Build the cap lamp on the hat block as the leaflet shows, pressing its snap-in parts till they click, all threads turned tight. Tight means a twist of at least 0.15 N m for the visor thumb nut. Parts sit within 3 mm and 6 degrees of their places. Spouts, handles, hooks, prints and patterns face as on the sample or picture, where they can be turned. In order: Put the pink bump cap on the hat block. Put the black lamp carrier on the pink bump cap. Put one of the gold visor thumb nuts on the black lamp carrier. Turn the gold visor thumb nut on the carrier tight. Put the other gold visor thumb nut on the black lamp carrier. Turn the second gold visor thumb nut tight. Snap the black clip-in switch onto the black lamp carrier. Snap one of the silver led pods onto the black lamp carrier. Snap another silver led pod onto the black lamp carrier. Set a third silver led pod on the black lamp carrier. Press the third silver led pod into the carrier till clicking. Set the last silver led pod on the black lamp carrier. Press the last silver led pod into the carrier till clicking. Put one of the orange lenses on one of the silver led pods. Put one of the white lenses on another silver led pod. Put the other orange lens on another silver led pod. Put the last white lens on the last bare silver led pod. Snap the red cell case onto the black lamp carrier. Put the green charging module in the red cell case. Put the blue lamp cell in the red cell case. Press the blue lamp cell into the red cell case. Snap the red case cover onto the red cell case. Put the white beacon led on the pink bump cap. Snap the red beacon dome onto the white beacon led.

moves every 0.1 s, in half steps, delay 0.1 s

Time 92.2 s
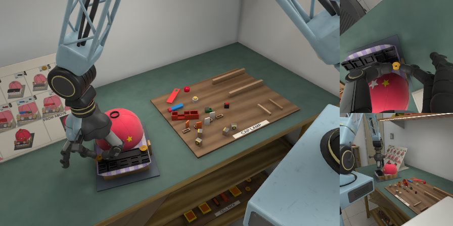C540 R441645381499600500404499527014t500480658i530595676m500517660r470594676e508482362

R501502499500546500500
hold
hold
hold
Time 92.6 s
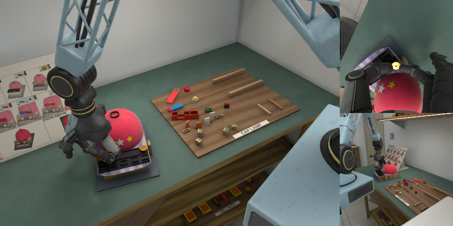C540 R441645381499600500411499545014t500479658i530595676m500517660r470594676e507482359

R500500500t500503498m500495498
Rt500499500m500499500
R500496500m500501500
R501492499t500499500
R503488500497500497500t500498500m500502500
R507486502496498493500t500497500i500511494m500504500r500511494
R514488504493492483500t500498500i500517491r500517491e494506505
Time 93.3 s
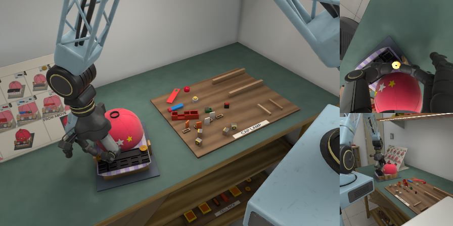C540 R442644381501600500411501545017t500478658i530595676m500518660r470595676e508481359

R524492503487488474500i500517490r500517490
R527498503486488469500i500515490r500515490
R524504506487490474500i500513490r500513491
R511514501493494483500i500510492r500510493
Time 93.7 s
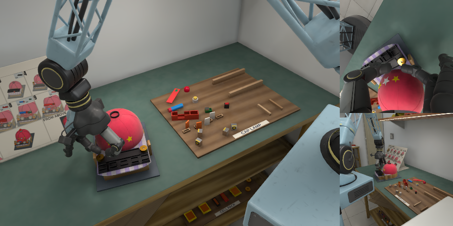C540 R447642382518598493409519538021t500477658i530616664m500521660r470616664e504485362

R503520497i500506495r500506495
R513516491
R532510485
R544508480
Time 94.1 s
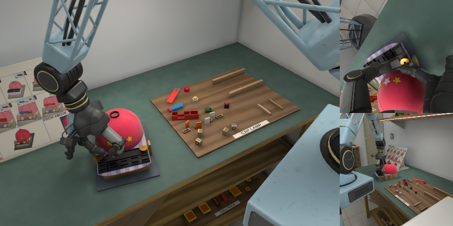C540 R449644381523597491410524536019t500476658i530624657m500519657r470624658e503486363

R542506481m500503504
R529498490
R508490500m500500503
R474490513m500498501
